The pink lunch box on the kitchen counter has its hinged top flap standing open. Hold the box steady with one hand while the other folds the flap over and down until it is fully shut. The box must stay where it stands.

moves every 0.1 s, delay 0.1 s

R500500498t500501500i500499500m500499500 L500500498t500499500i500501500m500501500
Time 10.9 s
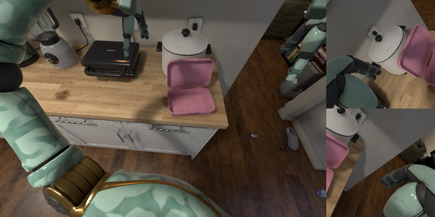C556 R567548306500600500538500592081t513490603i518589604m503590605e575531238 L485552331500600500462500408081t513510603i518411604m503411605e434538286

R500508501502499501500t500509501i500491501m500491500 L504503503501499500500t500491501i500509501m500509500
R501519506504497504500t500511501i500487501m500488500 L510509510502496500500t500494502i500504501m500503500
R502532512506495506500t500515501i500486501m500488500 L517515519503493500500t500476503i500515503m500510500
R502544518509494508500t500512500i500488500m500488500 L522520527504491499500t500495500i500504500m500505500
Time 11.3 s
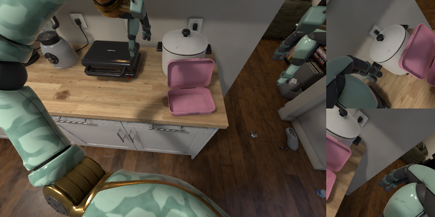C556 R567553309496600504535498593069t513498604i518579605m503581605e579533237 L488554335500600502466502406075t513504605i518417605m504416605e436538288

R501550520510493509500t500512500i500489500m500488500 L525523530505491499500t500499499
R500551519511493510500t500512500i500489500m500488500 L524525531505490500500t500506498
R498551517511493510500t500512500i500489500m500488500 L523525530506490499500t500493500i500504500m500505500
R497551516511493509500t500504500i500497500m500499500 L522525529506490499500t501474498i499516500m500510499
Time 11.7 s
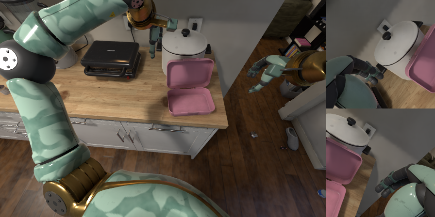C556 R566578319479596519526486596038t513514605i518564606m503565605e591546236 L499566350500600509482509402064t513498605i518422606m504421605e447539294

R496551516511493509500t501519496i500488497m500494498 L520526529506490499500t500502500i500499500m500499500
R496552516511493510500t500503500i500497500m500496500 L520528529506490499500t500509499m500497500
R496553515511493509500t500502500 L520529529505490499500
R495553514511493509500t500501500i500499500m500499500 L520530529505490499500m500498500
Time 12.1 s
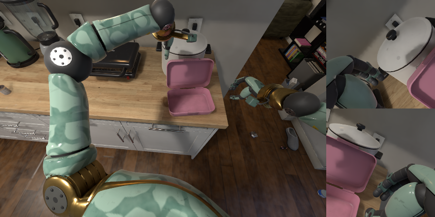C556 R565598326466589530519475595022t513524604i518557605m503560605e595557238 L507577362499599515495515401059t513495605i518424606m504423605e458542299

R493551511510493509500t502518494i499488496m500494498 L517531527506490499500
R492548508509493508500t500498500i500501500m500499500 L513531523506491499500
R491541503508494507500 L508527516504492499500
R490532499506496505500 L503522509503494499500
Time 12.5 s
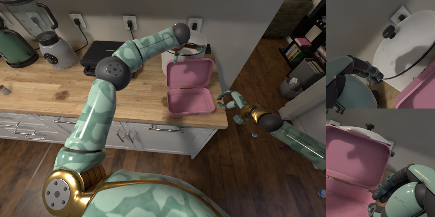C556 R562621331450578539513463592018t513526603i517555605m503558605e595578243 L515591375497598522510522403066t513500604i518421606m504422605e477555302

R492520497504498503500 L499515503503497499500
R495508497
R496502498
hold
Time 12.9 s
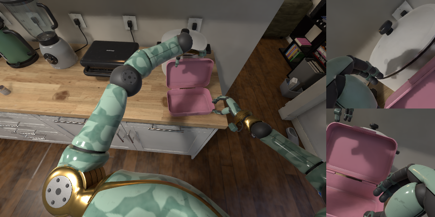C556 R560626332447575540512460591026t513520604i518559605m503558605e595584243 L515595377497597524513524404066t513500604i518421606m504422605e479558302

hold
hold
R497500498
R496499497
R495499497
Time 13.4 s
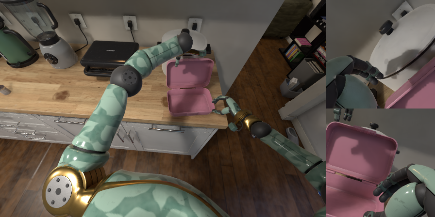C556 R560626332447575540512460591026t513520604i518559605m503558605e595585243 L516595377497597524513524404066t513500604i518421606m504422605e480558302

hold
hold
R496502498i500499500m500499500 L497502497
R495510498t500504500i500495500m500495500 L497508496500499500500
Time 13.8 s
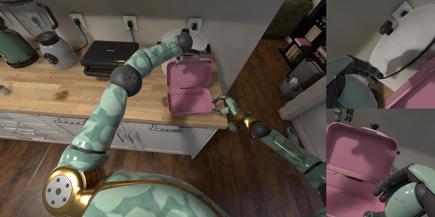C556 R560626332447575540512460591026t513520604i518559605m503558605e595585243 L516595377497597524513525404066t513500604i518421606m504422605e480559302

R493519499 L497515496
R492523498499500500500i500495500m500495500 L497518495
R492522498t500503500i500495500m500495500 L497518494
R493517498t500503500i500495500m500495500 L496517494
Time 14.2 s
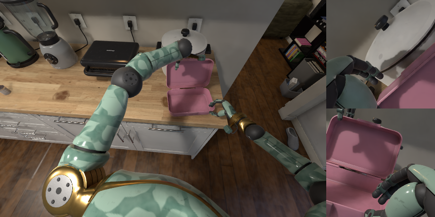C556 R558634332447575540512461591017t513524604i518553605m503553605e592592244 L516601377496597524514524404066t513500604i518421606m504422605e479560303

R495511497i500495500m500495500 L497515494
R496505497t500503500i500495500m500495500 L498510493500501500500
Rt500503500i500495500m500495500 L499505491501502500500
Rt500503500i500494500m500495500 L499500486503504500500
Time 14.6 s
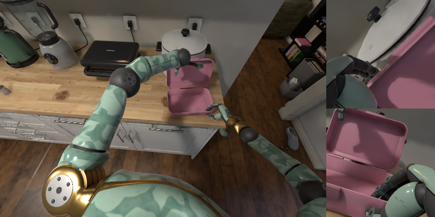C556 R557638332447575540512461591010t513526604i518548606m503548605e591595244 L516607375496597524513525404066t513500604i518421606m504422605e478561304

Rt500504501i500495500m500495500 L500497480505506501500
R498500497m500499500 L502497472507508501500i500501500
Rt500504500 L504499465508510500500
Rt500503499i500496499m500498499 L504503462509512500500
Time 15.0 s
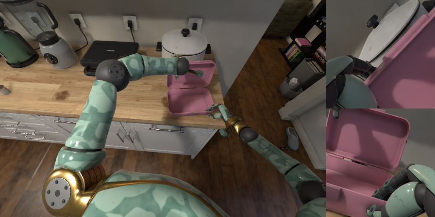C556 R557638332447575540512461591002t513529605i518544606m503544606e591595244 L517606366499594534503534406066t513500604i518421605m504422605e470552302

Rt500507497i499493497m500496498 L504507463509512500500
Rt501510496i499490496m500494497 L503509471506509499500
L502508480504506499500
Rt501507498i499495498m500497499 L501505490502503500500
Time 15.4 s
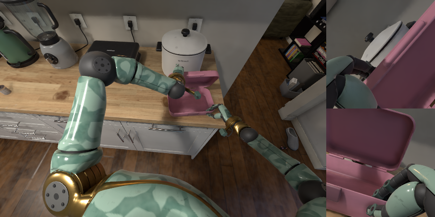C556 R557638332447575540512461591000t513530604i518542605m503543605e591595245 L519608353506589544489545411066t513500604i518421605m504422605e467549302

hold
L499500499
hold
hold
hold
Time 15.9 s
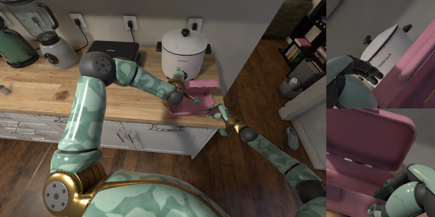C556 R557638332447575540512461591000t513530604i517542605m503543605e591595245 L519609352506589545488546412066t513500604i518421605m504422605e468549302

L498500498
R499500498
hold
hold
Rt500506498i500497499m500498499 L502501494501502500500
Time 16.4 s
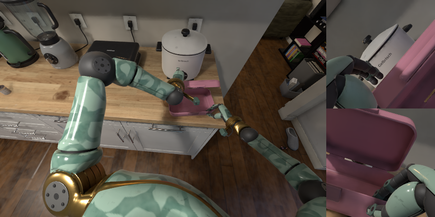C556 R557638332447575540512461591000t513530604i517542605m503543605e592594245 L519609352506589545488546412066t513500604i518421605m504422605e467549302

Rt500502500i500499500m500499500 L504503490503504500500
Rt500499500i500501500m500501500 L503504490503504500500
R499499498t500498500i500502500m500502500 L501504492
R499494498500501501500t500496499i500505500m500504499 L499503495501501500500
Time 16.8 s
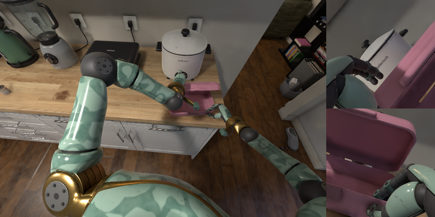C556 R557638332447575540512461591003t513528605i517543606m503544606e592594245 L521611348509587548484549414066t513500604i518421605m504422605e468550302

R501487498500502502500t500496500i500505500m500505500 L499502496501501500500
R508480498498505505500t500488500i500518499m500515500
R515478499496509508500t500482500i500523500m500516500 L499501498
R521488502495510510500t500486500m500517500
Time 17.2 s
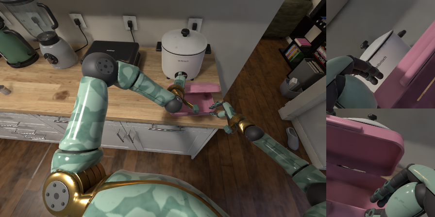C556 R562631332445573541522465591025t512518605i517555606m503556605e594590242 L521611348509587548483549415066t513500604i518421605m504422605e468550303

R524501504495510510500t500494500i501512499 L498500498e498506503
R517516503496511509500 L498501498500501499500e498505503
R503526501496510509500m501502500 Le501503501
R490522501496509508500 L499501498501501500500
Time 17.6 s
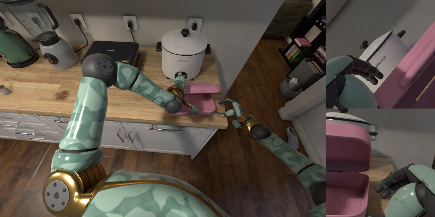C556 R569635334442568545539475589042t512511605i518566605m503566605e594589243 L521612347510587548483549415066t513500604i518421605m504422605e467551303

R483512503496509508500e482540496
R486506502497508506500e483531498 L498502496501501500500
R492502501e490514502 L499505492502502499500
R495499500 L500511488504504499500
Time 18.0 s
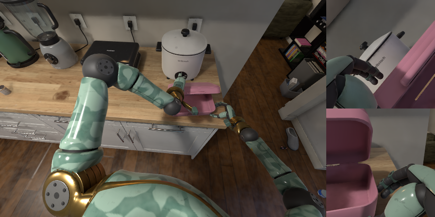C556 R565640336440564548551484585042t512512605i518567605m504566605e587606241 L521613346511586550481551416066t513500604i518421605m504422605e468552303

R496499499500500500500 L501519483506507499500
R497499499 L501524480507508498500
R497499499 L500526481506509497500
R496499499 L500522483505507498500
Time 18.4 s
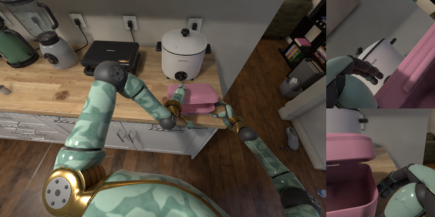C556 R564640336440564548551484585042t512512605i518567605m504566605e587606242 L522621339518581556474559423066t513500604i518421605m504422605e471557305

R496499499 L500513482503504499500
L500507481
R497499498 L500510481
R497499499 L500514485
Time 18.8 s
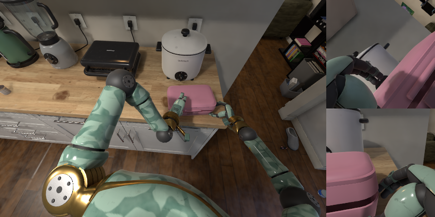C556 R564640337440564548551484585042t512512605i518567605m504566605e587606242 L523627331523578558471562427066t513500604i518421605m504422605e476565306

R497499500 L499515492
R496499501 L498514498
R496500502 L498515499e501515501
R496500503 L498515500
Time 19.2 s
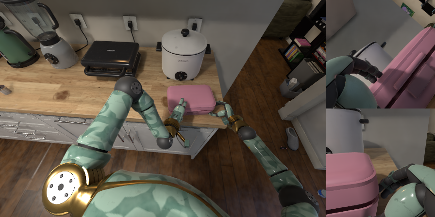C556 R564640338440564548551484584042t512512605i518567605m504566605e586606245 L523632330523577559472564428072t513500604i518416604m503416604e478571307

Ri500499500 L499512502i500506501m500507501
Rt501500500 Li500508501m500509501
Li500510501m501511501
Rt502500500 Li500511502m501512502
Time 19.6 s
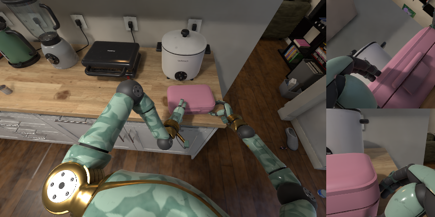C556 R564640340440564548551484584042t512512605i517567605m504566605e586605247 L523633331523576560472564429072t513500604i517416604m503415604e478573308

R499500501t502492500i501507500m500508500 L499502502t500508500i501502503m501503503
R503500498t503481499i501518500m500516500 L499488500t500510499i501500502m501500503
R508498495t503472496i501527497m500522500 L499473499i501498500m501498502
R514494490t501479497i500517498 L499458497t500504499i500496499m500495500
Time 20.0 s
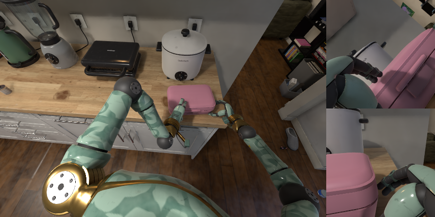C556 R565640338440564548551484585063t513501605i518578606m504576606e586605244 L523630329523578558471562427079t513508604i518416606m504416607e478570307

R518486485t499491498i500506498 L498451494i500494498m500495499
R522480483t499501500 L499451493
R523479484t499503501e516468495 L499458494e483472492
R521482487e511478495 L499470496
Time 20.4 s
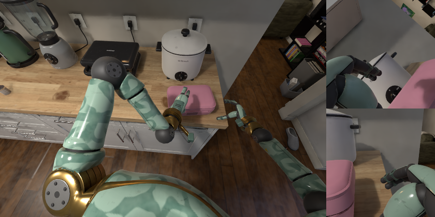C556 R576633332440564548551484585081t513488603i518589604m504589605e595593239 L523608327522579557471562427081t512510603i518413605m504411606e469550303

R513488492i500500501 L499483499
R502494497 L499493500
hold
hold
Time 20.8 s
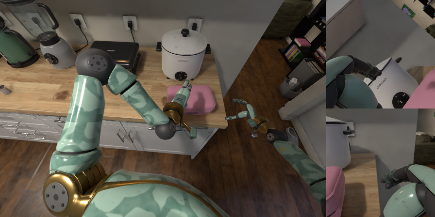C556 R580630330440564548551484585081t513489603i518590604m504589605e597591237 L523603327522579557471562427081t512510603i518413605m504411606e467547301

Rt500501500
hold
hold
hold
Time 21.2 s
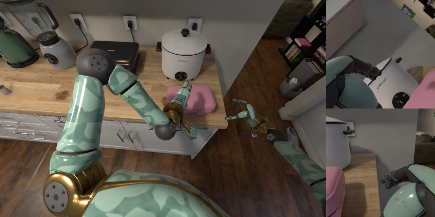C556 R580630330440564548551484585081t513490603i518589604m504589605e597591236 L523603326522579558471562427081t512510603i518413605m504411606e468547301

R497499499
hold
hold
L498500499
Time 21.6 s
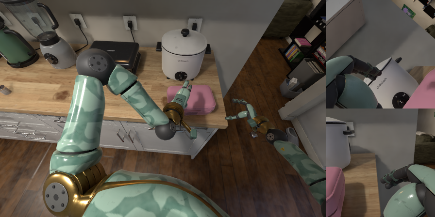C556 R580630330440564548551484585081t513490603i518589604m504589605e597591236 L523603327522579558471562427081t512510603i518413605m504411606e468547301

hold
hold
hold
hold
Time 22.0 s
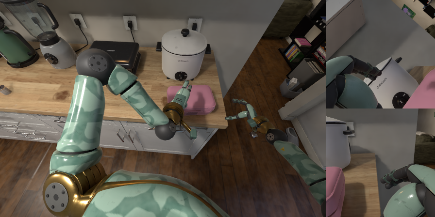C556 R580630330440564548551484585081t513490603i518589604m504589605e597591236 L523603326522579558471562427081t512510603i518413605m504411606e467547301

hold
hold
hold
hold
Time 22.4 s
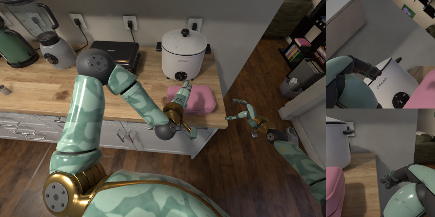C556 R580630330440564548551484585081t513490603i518589604m504589605e597591236 L523603327522579558471562427081t512510603i518413605m504411606e467547301

done
